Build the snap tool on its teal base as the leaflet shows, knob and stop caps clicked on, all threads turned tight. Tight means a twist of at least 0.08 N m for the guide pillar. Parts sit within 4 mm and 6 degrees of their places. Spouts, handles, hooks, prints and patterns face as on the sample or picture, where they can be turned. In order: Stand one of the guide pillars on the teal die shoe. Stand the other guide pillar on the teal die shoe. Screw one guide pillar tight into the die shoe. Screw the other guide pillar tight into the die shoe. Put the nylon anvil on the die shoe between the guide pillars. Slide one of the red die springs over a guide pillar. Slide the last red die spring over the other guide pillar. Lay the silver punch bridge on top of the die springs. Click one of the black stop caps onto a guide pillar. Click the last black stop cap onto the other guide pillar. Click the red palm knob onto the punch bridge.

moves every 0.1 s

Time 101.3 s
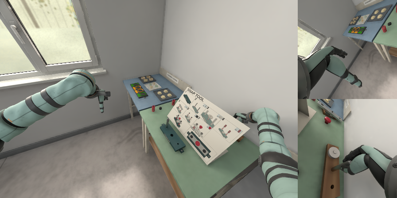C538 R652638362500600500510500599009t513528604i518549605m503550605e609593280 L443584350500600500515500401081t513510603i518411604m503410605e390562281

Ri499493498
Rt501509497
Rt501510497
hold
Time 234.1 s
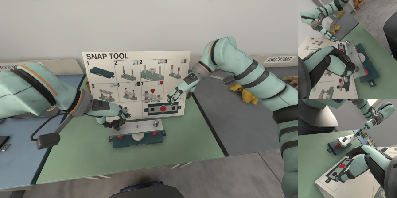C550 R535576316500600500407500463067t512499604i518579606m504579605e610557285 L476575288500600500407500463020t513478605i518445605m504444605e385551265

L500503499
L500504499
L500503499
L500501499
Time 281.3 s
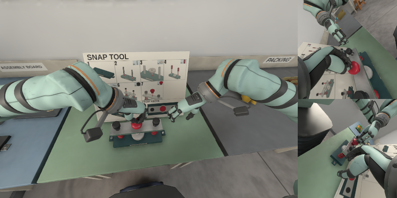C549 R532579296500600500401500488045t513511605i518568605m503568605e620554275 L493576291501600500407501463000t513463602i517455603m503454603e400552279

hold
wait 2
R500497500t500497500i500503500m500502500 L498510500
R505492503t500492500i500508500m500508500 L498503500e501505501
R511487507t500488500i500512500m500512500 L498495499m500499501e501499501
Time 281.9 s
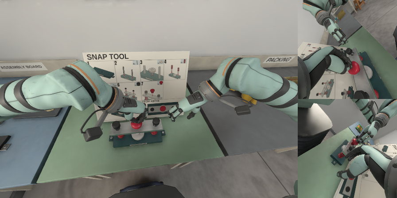C549 R533577297500600500401500488050t513508605i518571605m503571605e620552274 L493575291501600500407500463000t513463602i517455603m503455603e400551279

R520480511 L498486499t500506502i501494502m500491502
R527475513 L499476499t500525504i501478503m500476503
R529475513i500502500 L500468501t500537503i501467502m500472502
R528478513 L499461506t500532501i500472500m500474500
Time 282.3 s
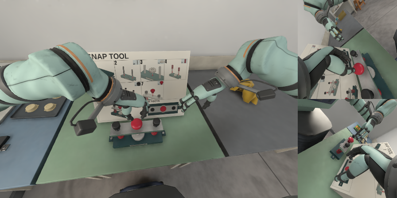C550 R544568302500600500401500488069t513499605i518580605m503580605e624545268 L493566291500600500407500463035t513483606i518435607m503434607e401544279

R522484511 L498457510
R513490507 L498455512
R506494503 L498457510t500503499e509478502
L498461507
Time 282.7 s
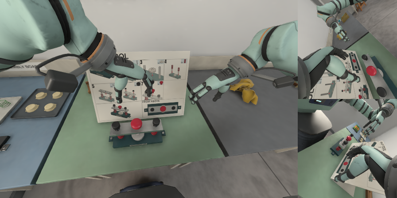C550 R551563306500600500401500487070t513498605i518581605m503580605e625541265 L492547296500600500407500463069t513501605i518420606m503419606e404532279

L498470504
L498481502
L499490500
hold
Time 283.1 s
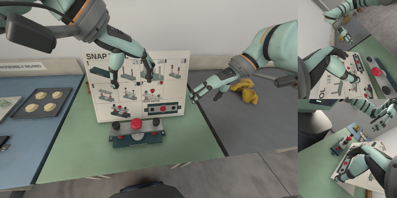C550 R551563306500600500401500488070t513498605i518581605m503580605e625541265 L492538298500600500407500463070t513502605i518420606m503419606e405526279

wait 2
L499499499
hold
L498499499
L498500500
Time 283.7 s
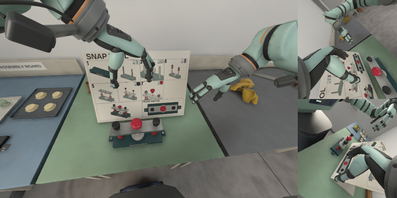C550 R551563306500600500401500488070t513498605i518581605m503580605e625541265 L492538298500600500407500463070t513502605i518420606m503419606e405526278

hold
hold
hold
hold
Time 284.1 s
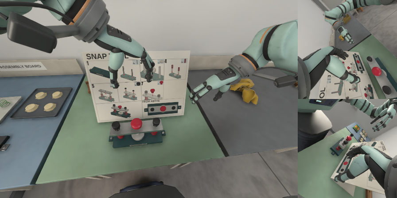C550 R551563306500600500401500488070t513498605i518581605m503580605e625541265 L492538298500600500407500463070t513502605i518420606m503419606e405526278

hold
hold
hold
hold
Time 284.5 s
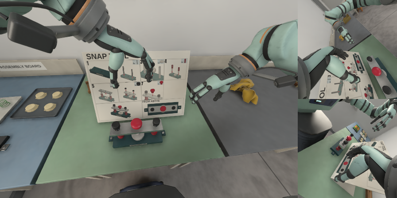C550 R551563306500600500401500488070t513498605i518581605m503580605e625541265 L492538298500600500407500463070t513502605i518420606m503419606e405526278

done
